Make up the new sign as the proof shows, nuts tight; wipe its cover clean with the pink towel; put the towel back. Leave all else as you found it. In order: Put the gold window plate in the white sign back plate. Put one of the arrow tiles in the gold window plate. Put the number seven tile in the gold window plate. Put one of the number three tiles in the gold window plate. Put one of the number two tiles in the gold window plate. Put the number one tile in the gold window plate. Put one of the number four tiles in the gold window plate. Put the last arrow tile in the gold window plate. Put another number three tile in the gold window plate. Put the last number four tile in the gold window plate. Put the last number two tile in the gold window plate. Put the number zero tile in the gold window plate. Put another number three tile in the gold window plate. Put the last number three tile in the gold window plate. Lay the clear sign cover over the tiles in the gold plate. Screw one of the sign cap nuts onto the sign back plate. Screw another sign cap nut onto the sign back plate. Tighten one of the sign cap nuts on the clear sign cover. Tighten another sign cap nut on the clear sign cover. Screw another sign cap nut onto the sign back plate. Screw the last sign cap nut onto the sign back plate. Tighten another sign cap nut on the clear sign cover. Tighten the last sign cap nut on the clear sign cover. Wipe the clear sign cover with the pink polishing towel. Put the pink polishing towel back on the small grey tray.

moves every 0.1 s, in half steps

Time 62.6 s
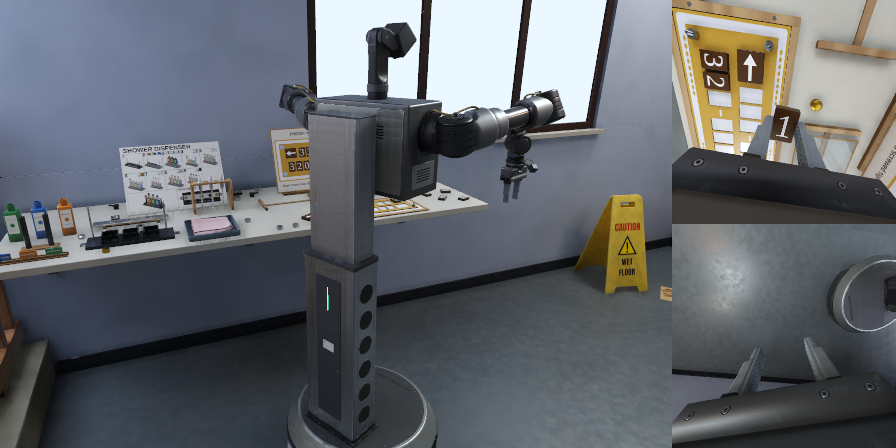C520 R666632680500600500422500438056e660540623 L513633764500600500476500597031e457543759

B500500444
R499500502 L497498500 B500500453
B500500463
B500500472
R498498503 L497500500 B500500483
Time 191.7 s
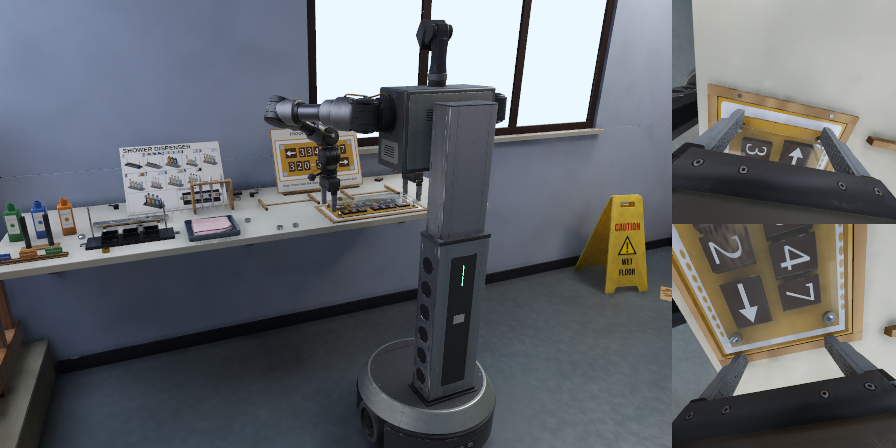C520 R584653764502600500465500594105e627554792 L490652728498600500465500594105e445550706

R488514496 L512512504
R488512496 L512512504
R490510497 L512510504
R490508497 L512508504
R490506497 L512504504
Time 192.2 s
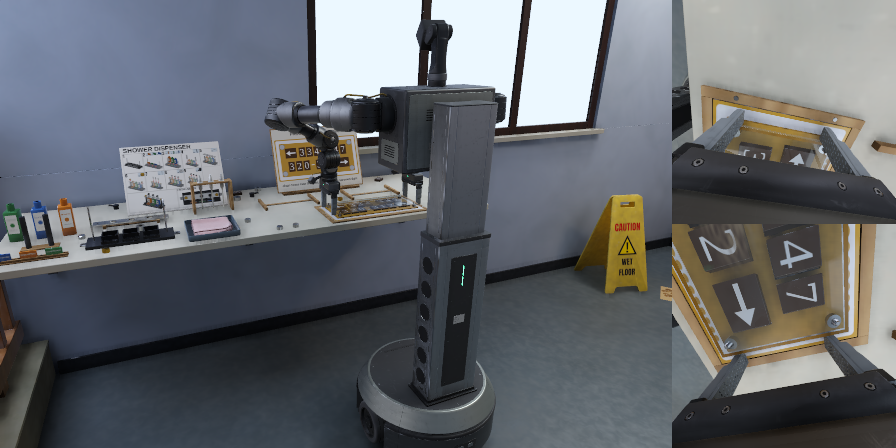C520 R584657764502600500465500594105e627557791 L490656728499600500465500594105e445553706

L512502504
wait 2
L510498503
R493498497 L507498503
R496498499 L506498502
R500498500e506492502 L500498500
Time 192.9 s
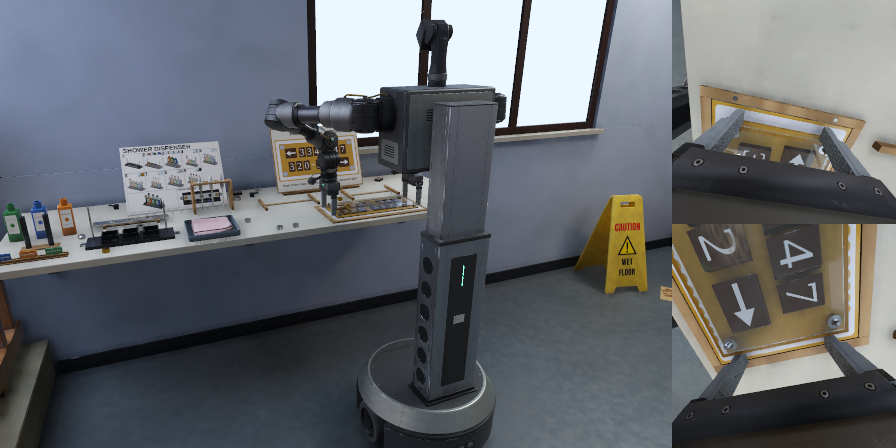C520 R584657764501600500465500594105e627557791 L490656728499600500465500594105e445553705

R504498501 L497498498
R509498502 L493498497
R510500503 L493498497
hold
R503492502 L497492500
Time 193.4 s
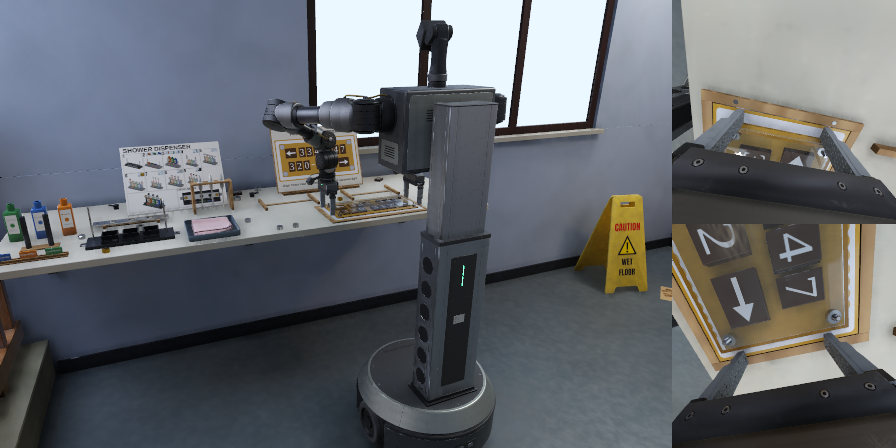C520 R585657764500600500465500594105e629556792 L489656728500600500465500594105e443553703

R502480501 L497484500500498500500
R500452500 L491470498500490500500
R501430498 L482460493500478500460
R500408500500502500500 L462458490500456500460
R500404500498504499500 L443462485500432500460
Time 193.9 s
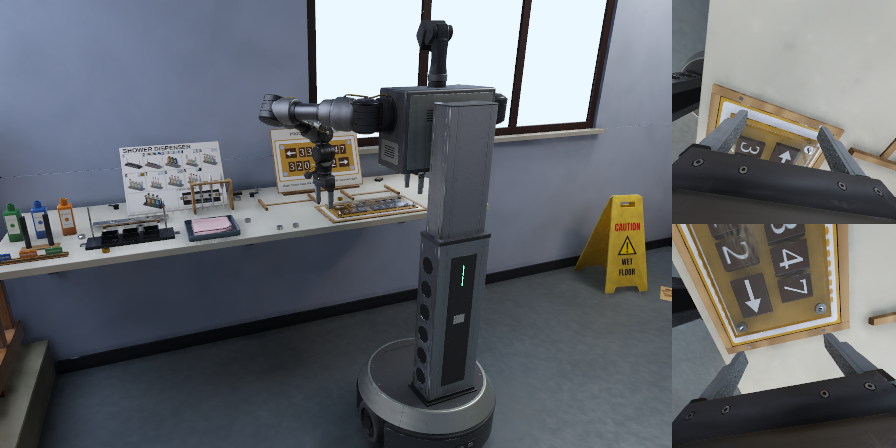C520 R585642764500600500465499594105e630547792 L484648727500600500447500585090e441548699

R498418499 L424472480500410500460
R498444499e505466497 L414478480500398500463e462480423
R500470500500502500500e498472496 L407484479500392500500e468482421
L407486479499390502500
L408488477497390500500
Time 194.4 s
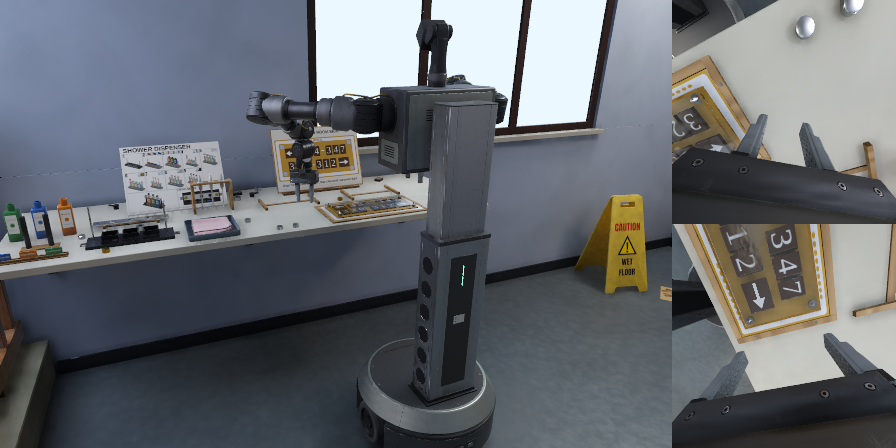C520 R585632764500600500467500594105e632536792 L466644722500600500403500526046e432544681

L406488476500388500500
L406490476500390500500
L407494479500390500500
L408498477499390502500e490502448
L408500477499390502500e494502457
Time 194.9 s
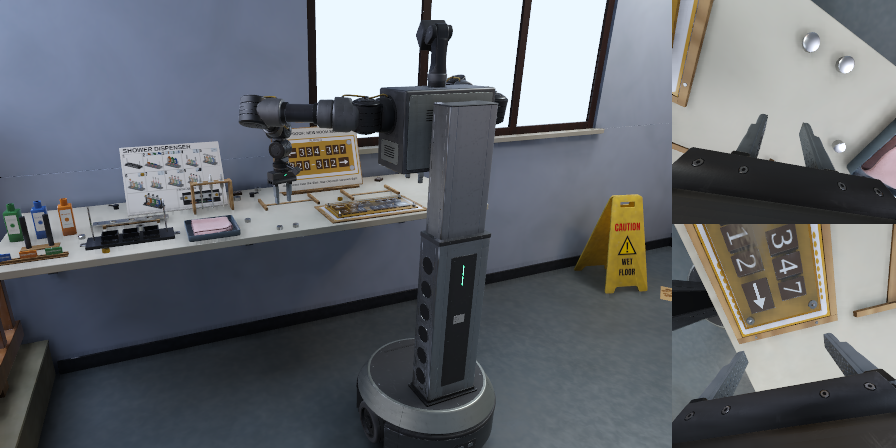C520 R585632764500600500467500594105e632536792 L443642717501600500420501439046e428545665

L407500479499388502500e494502462
L407502479500390500500
L408506477500390500500
L408508477499390502500
L412512478499396502500
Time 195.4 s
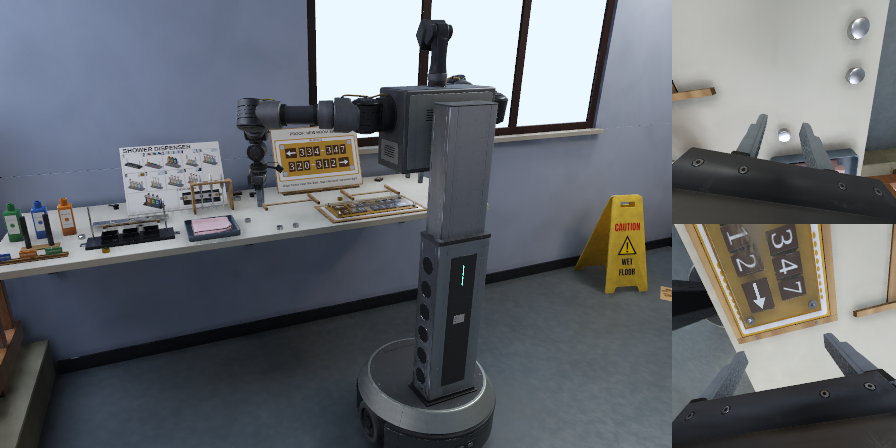C520 R585632764500600500467500594105e632536792 L419643711501600500508500400046e427547657

R500500500 L420516482499406502500
L438522484499426502500
L456524491500448503500
L477524494502472501500
L490520497
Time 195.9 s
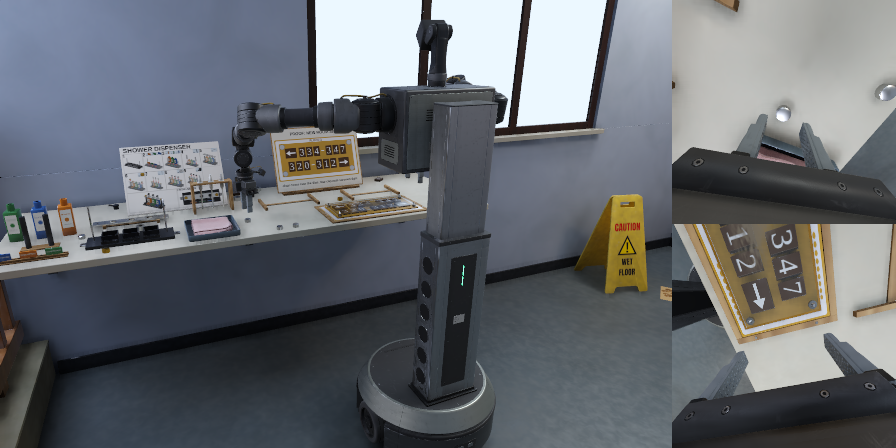C520 R585632764500600500467500594105e632536792 L408648708501600500553500415046e427551657

L500510500500498500500
hold
hold
hold
L500504500
L498512499e501498506
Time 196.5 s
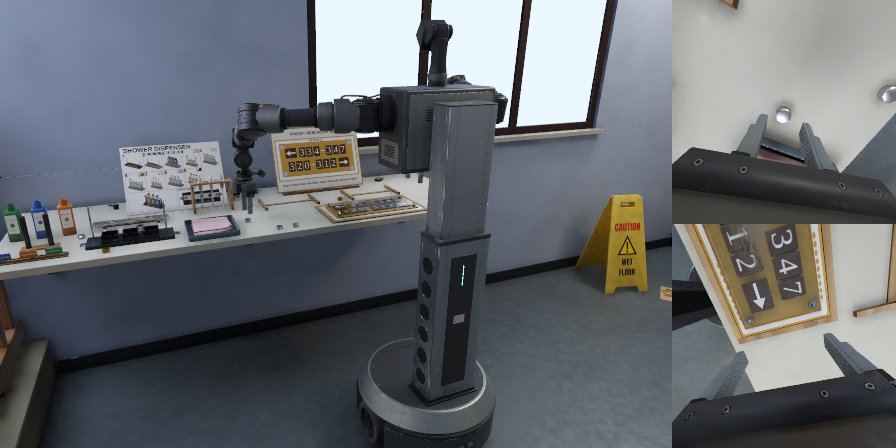C520 R585632764500600500467500594105e632536792 L408649708500600500554500416046e427552658

L498524499
L498532499502498501500
L500538500
L500538500
L500528500
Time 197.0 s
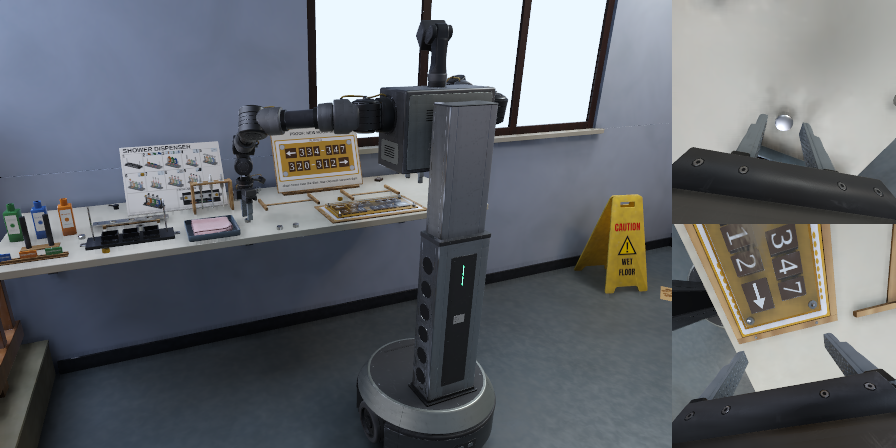C520 R585632764500600500467500594105e632536792 L407657708500600500554500416046e427554660

L500518500
hold
hold
hold
L500500500499500502470
L500500500
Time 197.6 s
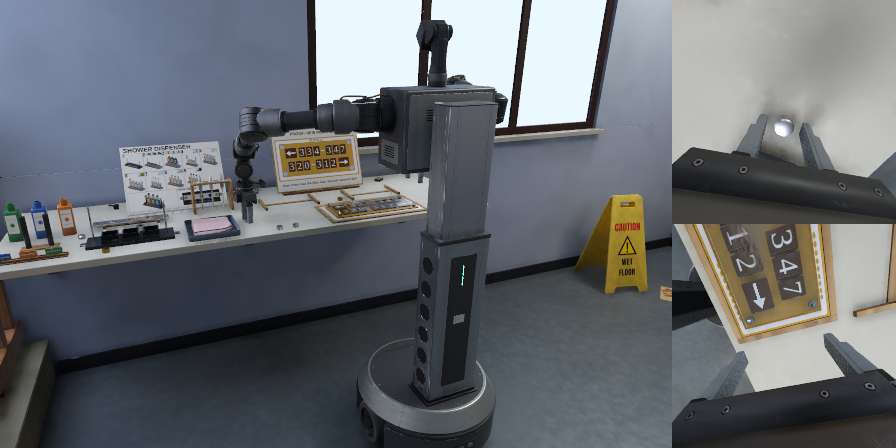C520 R585632764500600500467500594105e632536792 L407659708500600500554500416045e427556660

hold
hold
hold
hold
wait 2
R500500500500506500500 L500492500
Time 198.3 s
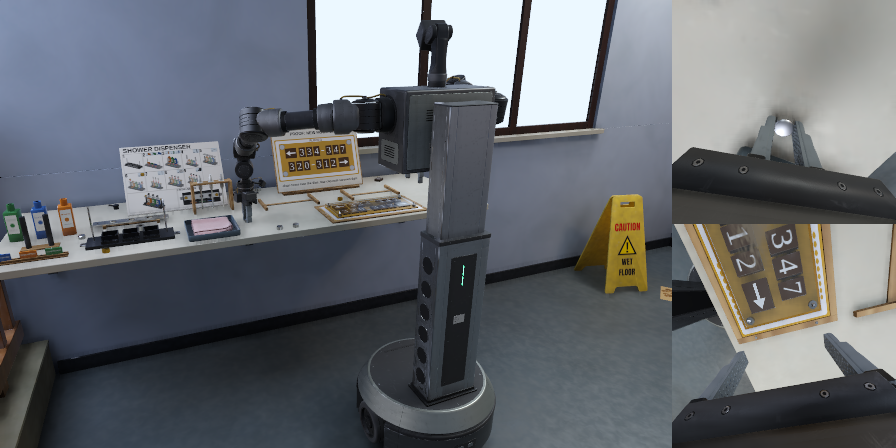C520 R585632764500600500467500594105e632536792 L407659708499600500554500416025e427556661

R500500500500512500500 L500484500
R501500498500518500500 L500468500
R501500498500520500500 L501454498
R501500498500520500500 L501430498500496500500
R500500500500518500500 L501414498500492500500
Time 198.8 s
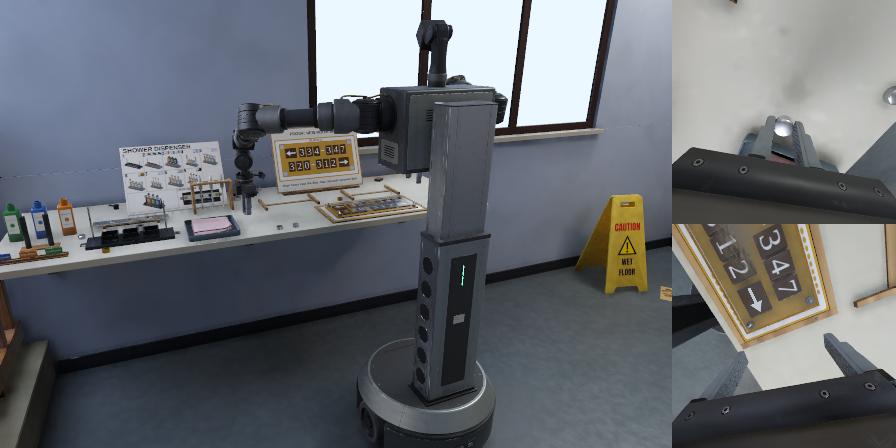C520 R585633764500600500480500598105e632537792 L407651708499600500555501416025e427552658

L502406501500488500500
L501416498498488499500
L503436500498490499500
L500458500498492499500
L500478500
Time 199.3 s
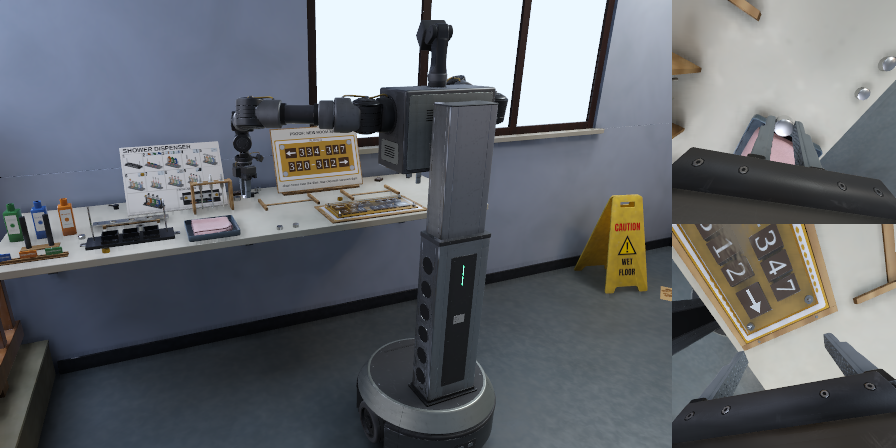C520 R585633764500600500484500599105e632537792 L407633708499600500562500422025e426546654

hold
hold
hold
B500500501
B500500506
B500500514
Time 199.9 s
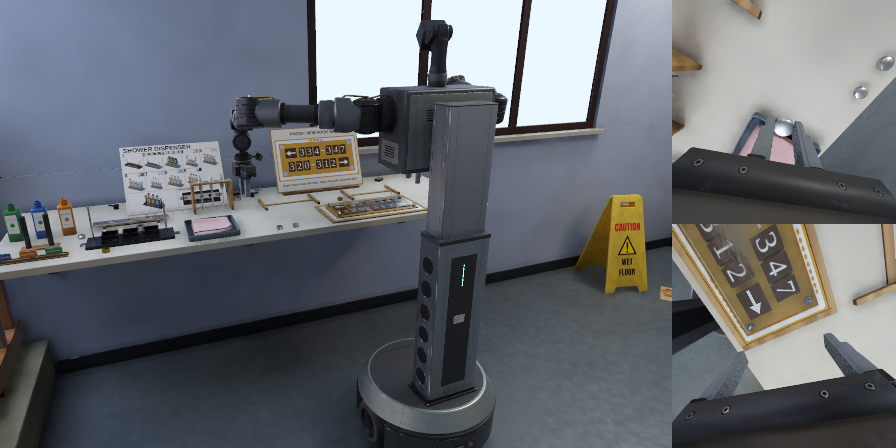C520 R584633764500600500483500599105e631537792 L407632706499600500563500422025e426545653

B500500523
L498500496 B500500531
R498498499 B500500538
B500500545
L501500498 B500500551
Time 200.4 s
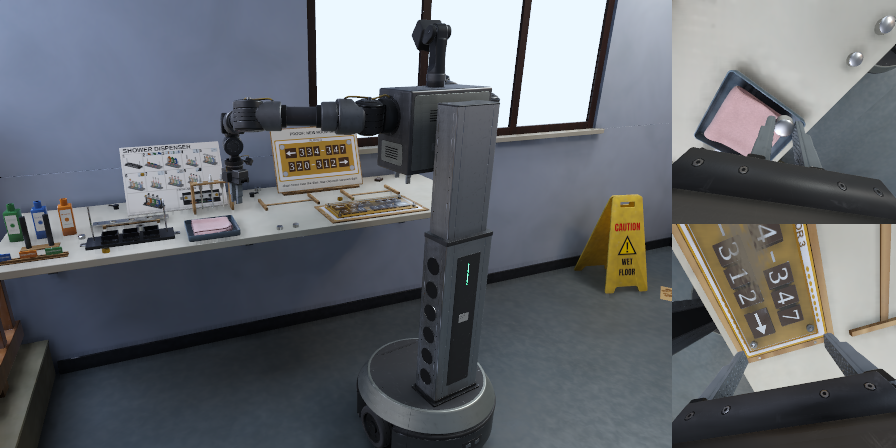C520 R570632763500600500471500596105e615537796 L402632682500600500572500431025e428545634

R500500500 L501500498 B500500558
L500500497 B500500564
R498500499 B500500569
L500500497 B500500574
B500500578
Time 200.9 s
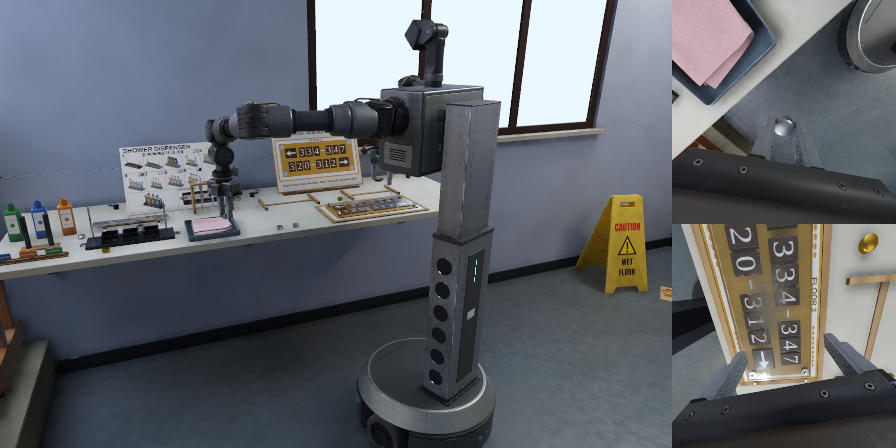C520 R545633755500600500449500586105e582537799 L402632636500600500587500451025e438545598

B500500581
L501498498502498501500 B500500583
B500500586
B500500588
B500500589
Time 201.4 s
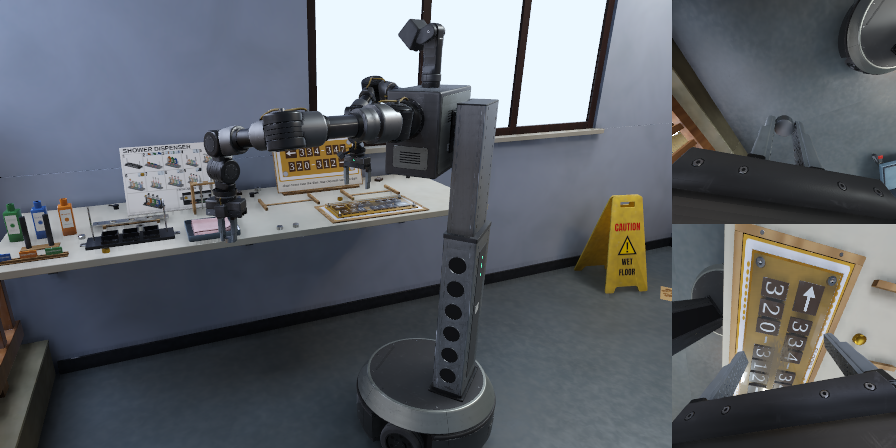C520 R518633738500600500425500566105e541537791 L417632581499600500598501480025e463545555

B500500589
B500500588
B500500586
B500500585
B500500581
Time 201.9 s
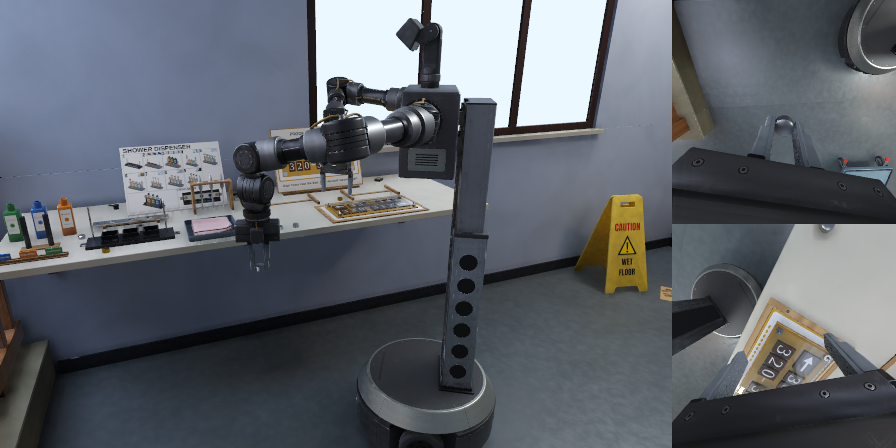C520 R496633713500600500408500540105e502537769 L448632532499600500599501511025e501545521

B500500579
B500500574
B500500570
B500500563
L500500503 B500500558
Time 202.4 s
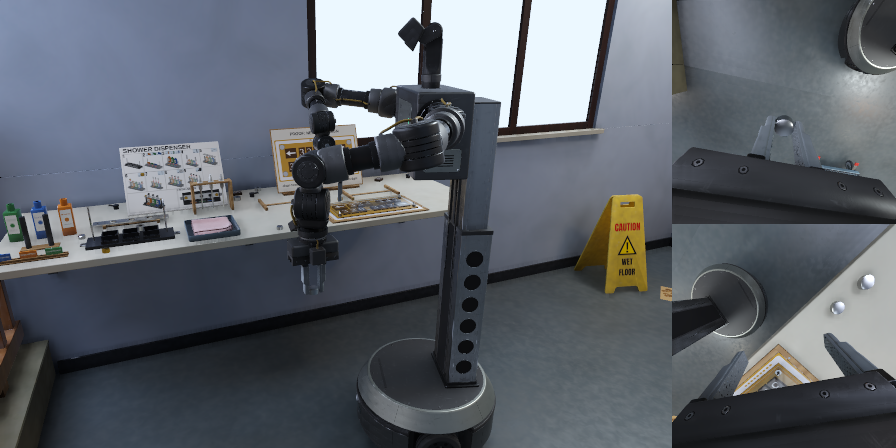C520 R486632688500600500401500516105e476537743 L484632501499600500594501535025e539545503

B500500552
L498500503e496492502 B500500545
B500500538
R500500503 B500500530
L499498502 B500500523
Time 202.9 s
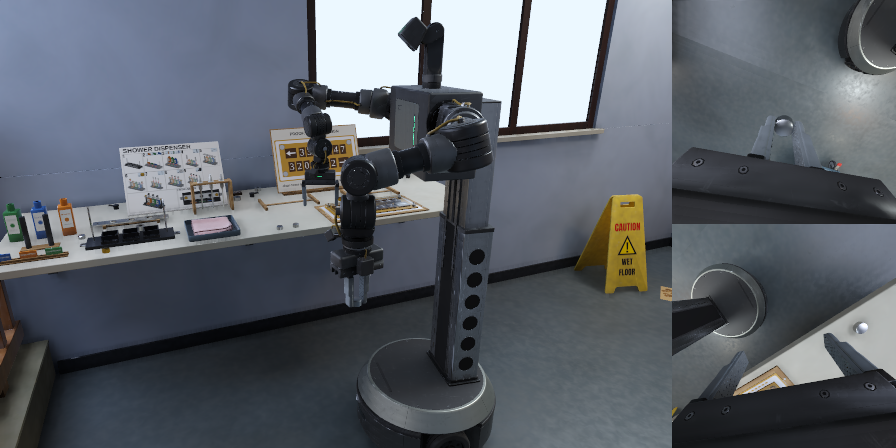C520 R482632673500600500400500502105e464537725 L507633488499600500588501548025e563544498

B500500515
R500500503 L498498503501502498500 B500500507
B503500502
B508500499
B515500499
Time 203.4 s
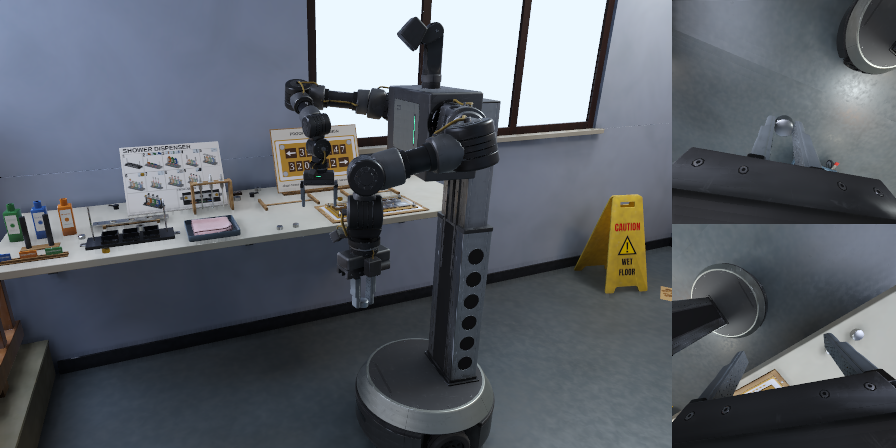C520 R481632671500600500400500500105e461537721 L508632487500600500587500549025e565544497

B523500498
B530500499
B537500499
B543500498
B548500498
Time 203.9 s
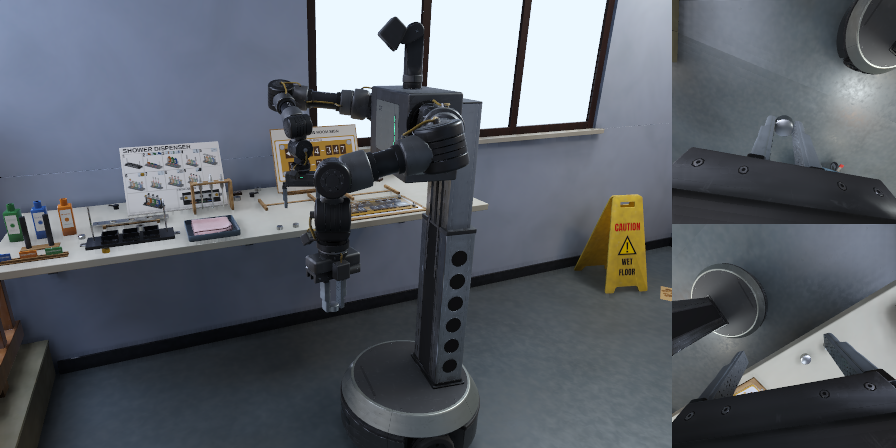C520 R463632667500600500400500501105e445537718 L490632483500600500587500549025e549544493

B554500498
B559500498
B565500498
B567500498
B571500497
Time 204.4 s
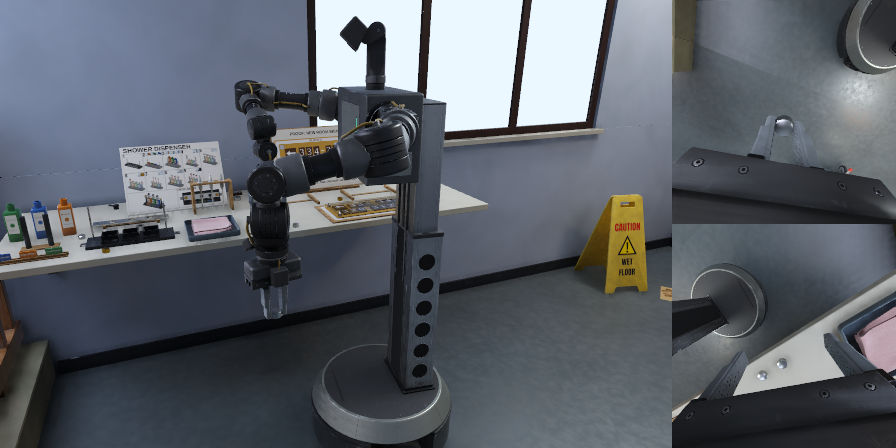C520 R431633661500600500400500501105e416537712 L457632476500600500588500548025e518544487

B574500497
L500500500 B576500497
B576500497
B576500497
B577500498
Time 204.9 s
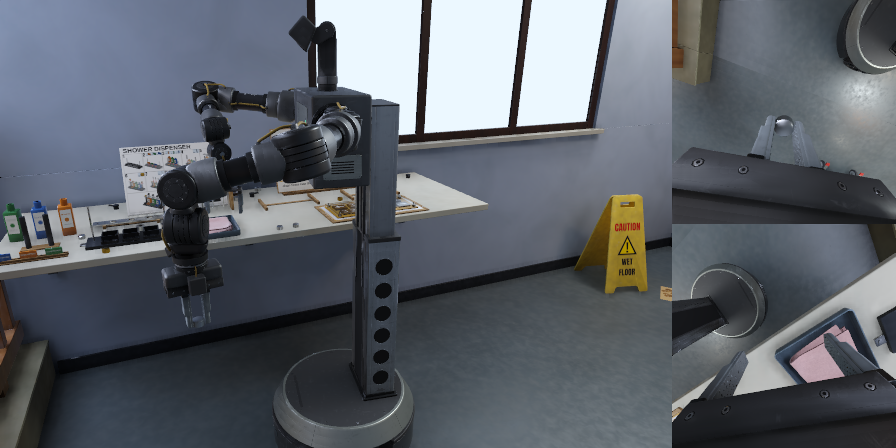C520 R397633655500600500400500502105e378537705 L421632470500600500588500547025e478544479

B575500498
B574500497
B572500497
B568500497
B565500498
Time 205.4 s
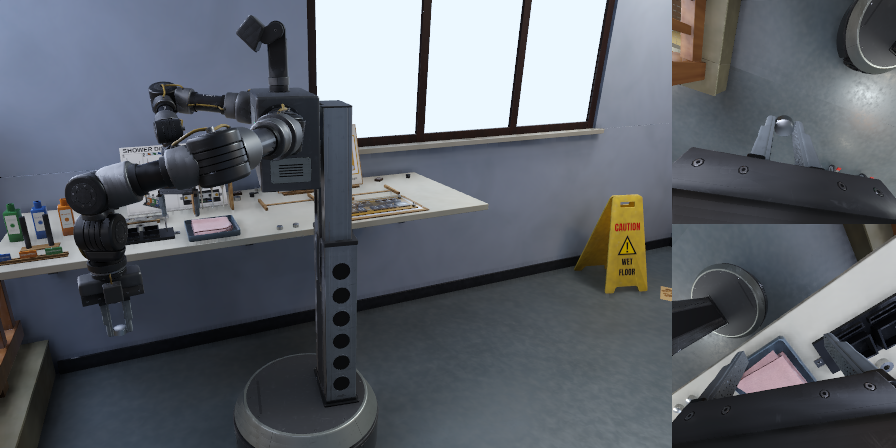C520 R357633647500600500400500503105e342537699 L380633462500600500588500547025e440544471

B561500498
L503498500499500502500 B556500498
B551500498
L502498501 B544500498
B538500498
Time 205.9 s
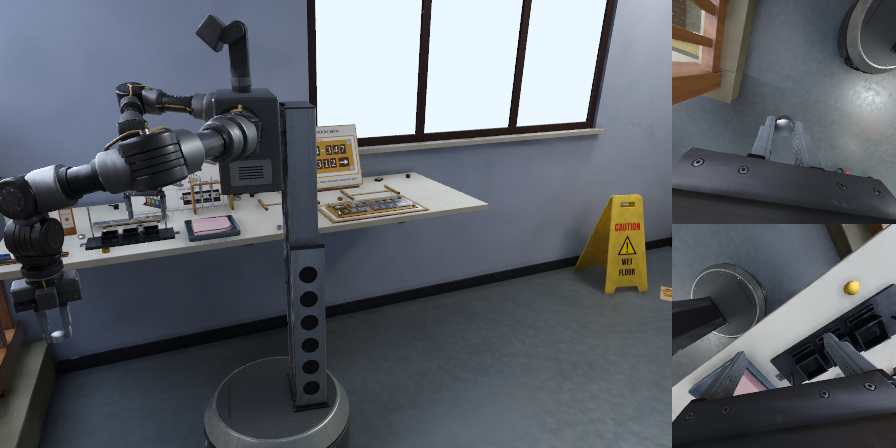C520 R331633643500600500400500504105e315537694 L353633457500600500589500546025e412544466

B532500499
B525500499
B518500500
B510500500
B504500498
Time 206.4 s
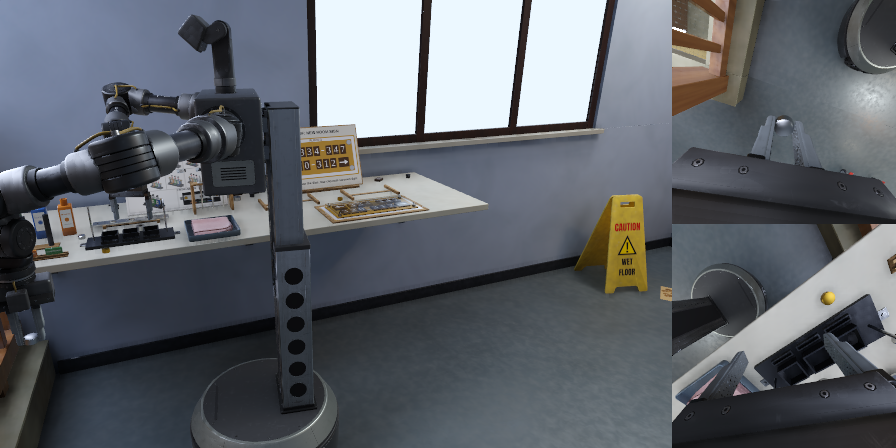C520 R321633641500600500400500504105e304537692 L342633456500600500589500546025e400544464

B500500490
B499500482
B499500482
hold
hold
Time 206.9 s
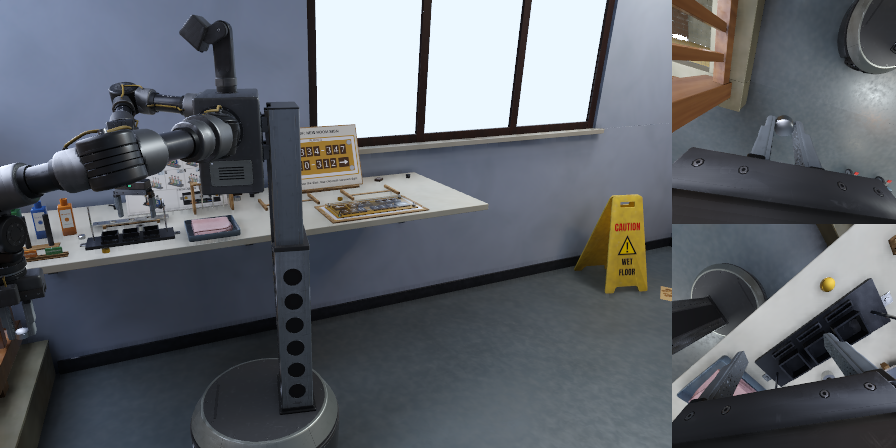C520 R323633646500600500400500508105e307537698 L335632460500600499591500542025e393544465

hold
hold
hold
hold
hold
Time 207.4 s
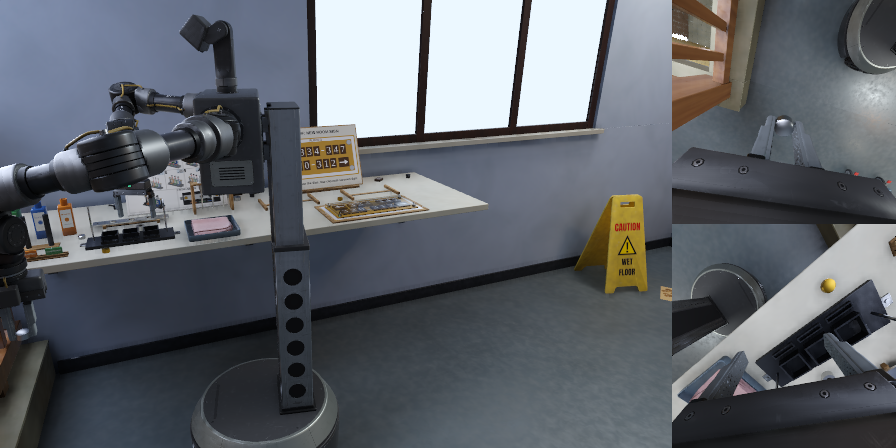C520 R323633646500600500400500508105e307537697 L336632460500600500591501542025e393544465

hold
hold
R497500510500510500460
R488500524500522500460
R476500550500542500460
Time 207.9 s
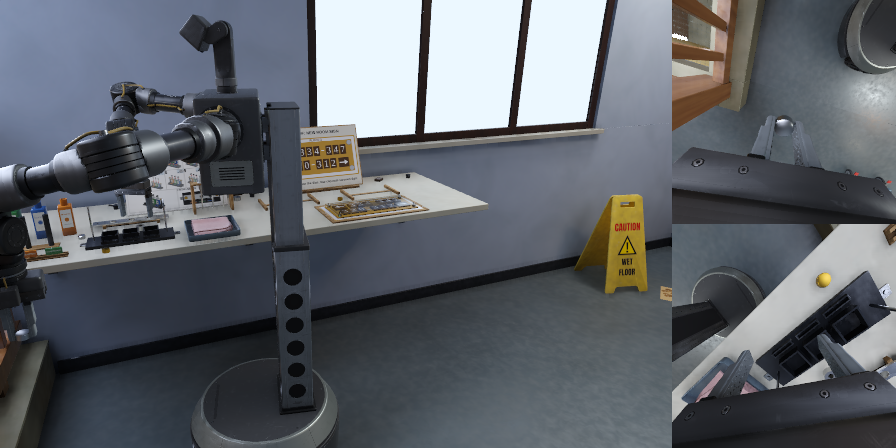C520 R322632648500600500401500517082e307537700 L336632459500600500591500542025e393544465

R463500568500562500460
R451500584500584500470
R442500589500596500500
R434502583500602500500e531502583
R428504573500606500500e527500565
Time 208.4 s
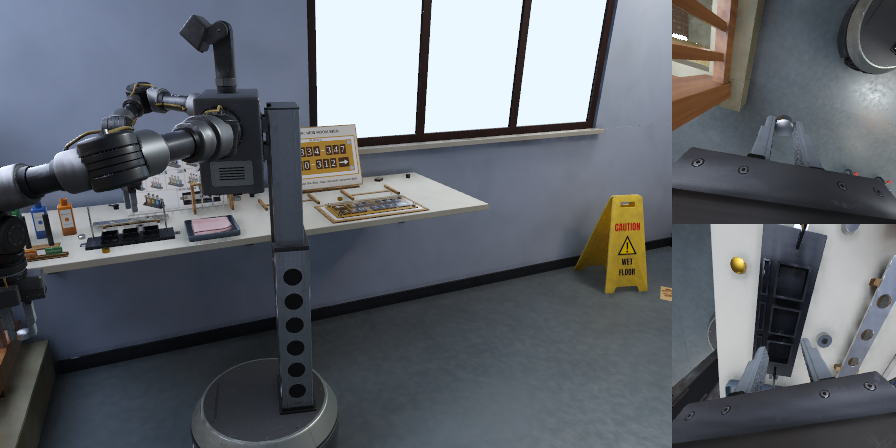C520 R309633667500600500437500578045e313538720 L336632460500600500591501542025e393544465

R422508556500606500500
R418508545500606500500
R414512531502606501500
R411514518502604501500
R403518502502606501500
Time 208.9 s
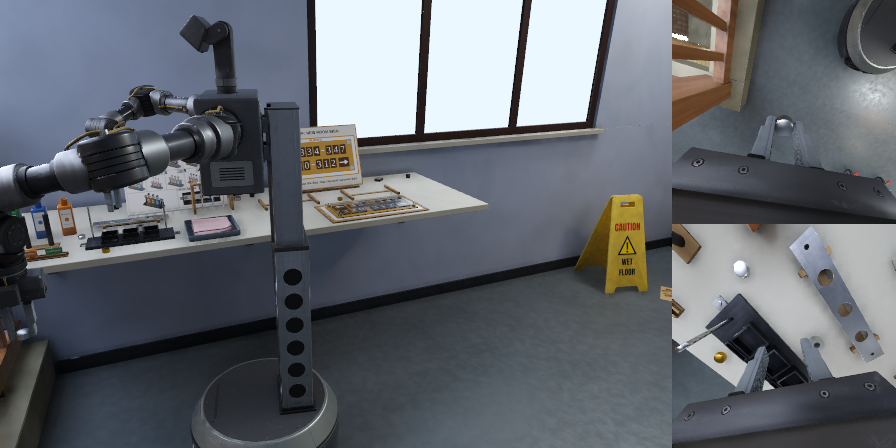C520 R289635675500600500519500598045e315541725 L336632460500600500591501542025e393544465

R401520490500606500500
R396522473500604500500
R398524464500600500500e468532413
R407530459502588501500e473532402
R422536463500572503500
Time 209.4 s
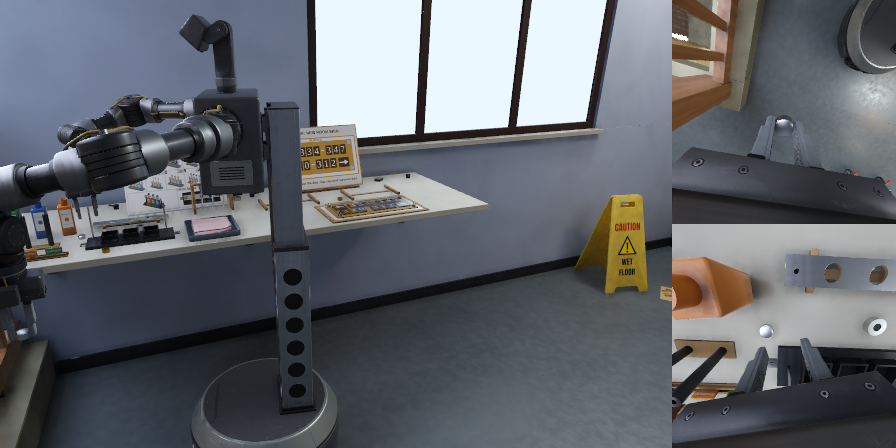C520 R266641669501600500584499555045e308549708 L336632459500600500591501542025e393544465

R448542472500548503500
R468540482500528503500
R488532490502512501500
R495520496
R500510500
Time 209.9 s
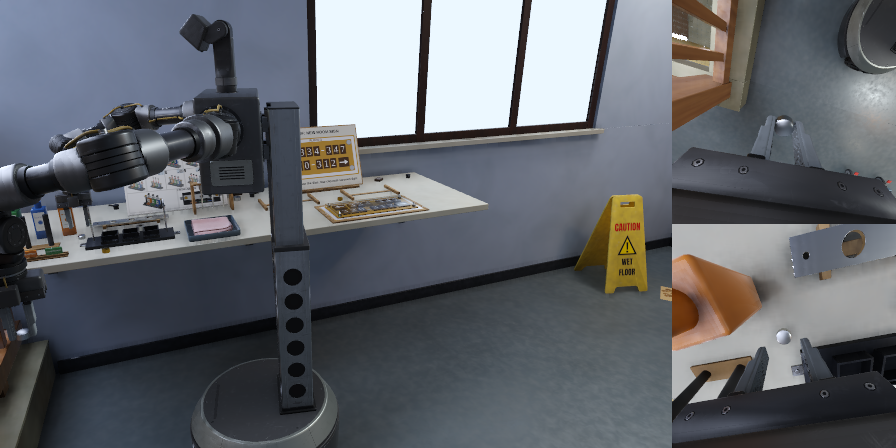C520 R260649666500600500592500538045e307556697 L336632460500600500591501542025e393544465

R500504500
hold
hold
R500506500
R500512500
R502526501
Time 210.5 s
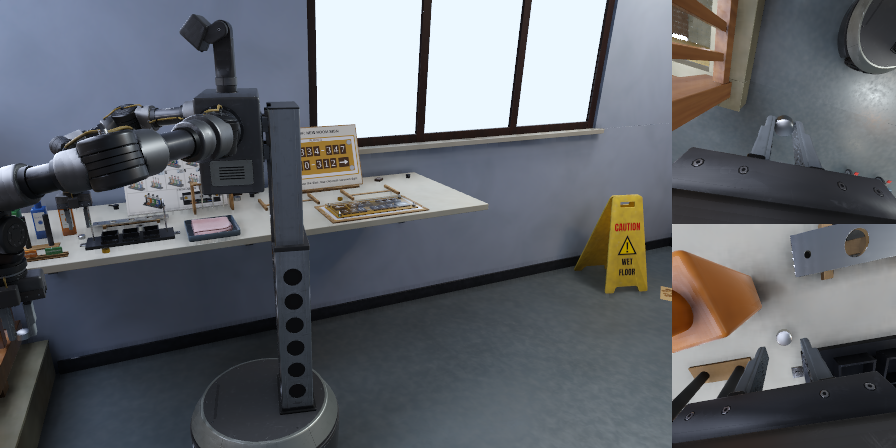C520 R260650666500600500592500539045e307557697 L336632459500600500591501542025e393544465

R499534502497500500500
R499540502
R499538502
R500530500
R500520500
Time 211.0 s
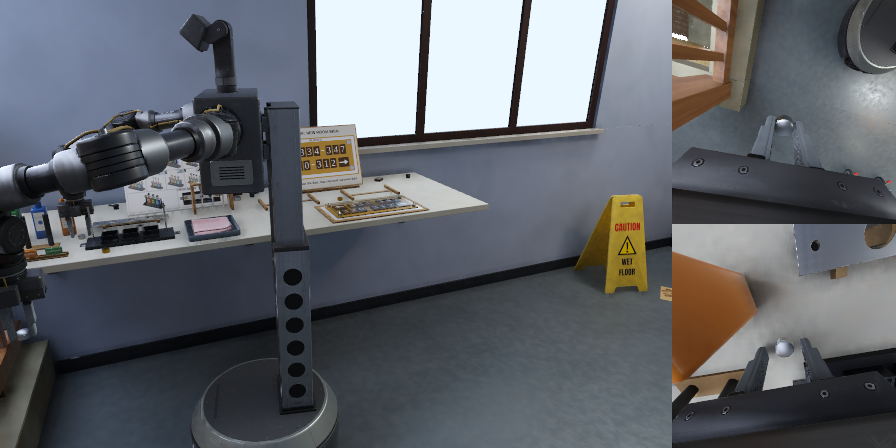C520 R260658666500600499592500539045e307562695 L336632460500600500591501542025e393544465

hold
R502502501
hold
R502500501500500500470
R500500500
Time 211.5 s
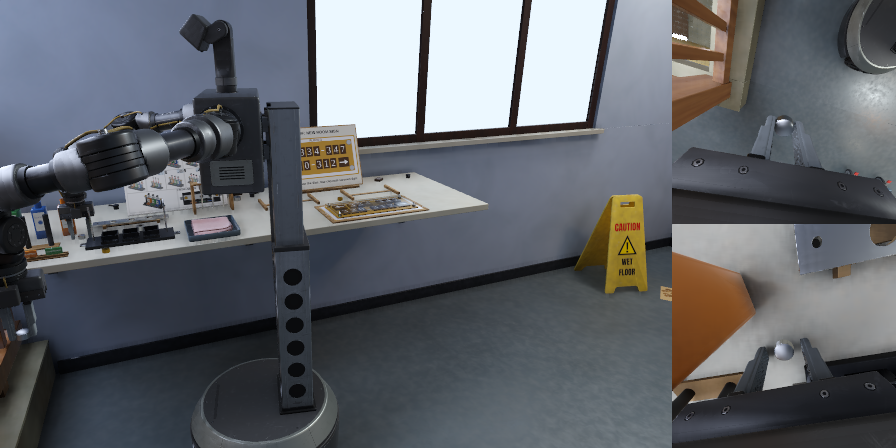C520 R260659666500600499592500539045e307563695 L336632459500600500591501542025e393544465

hold
hold
hold
hold
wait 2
R500492500
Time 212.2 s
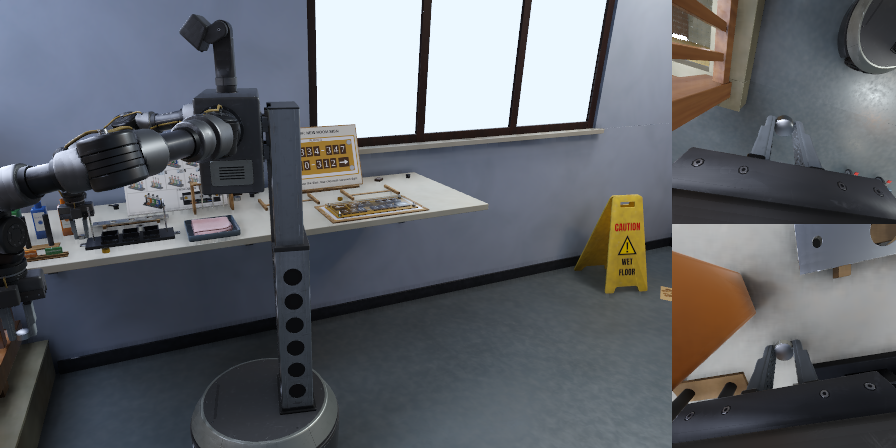C520 R260660666500600499592500539025e307563695 L336632459500600500591501542025e393544465

R500480500
R500460500
R500440500
R502414501500502500500
R500392503e495418522
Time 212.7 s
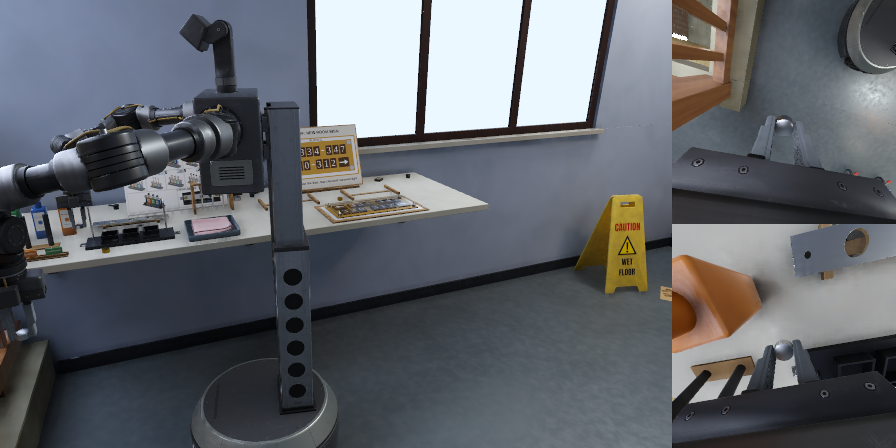C520 R260646666499600499592501538025e307556698 L336632459500600500591500542025e393544465

R500372503501504498500e499394514
R502360501501504498500e503386505
R503352500501504498500e512380504
R502354501500504500500e517382498
R502364501500504500500e520390491
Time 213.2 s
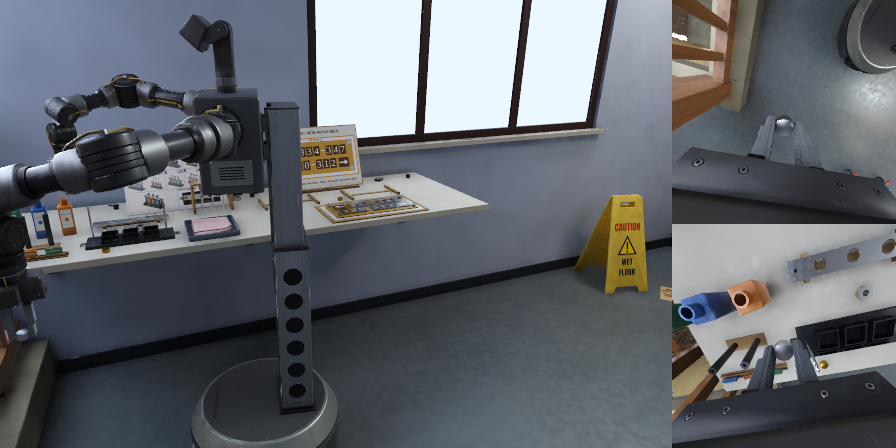C520 R260613666499600500594501535025e308530701 L336632459500600500591500542025e393544465

R502380501500504497500e521410486
R500414500500504497500e517436483
R499442502e514452486
R499474502
hold
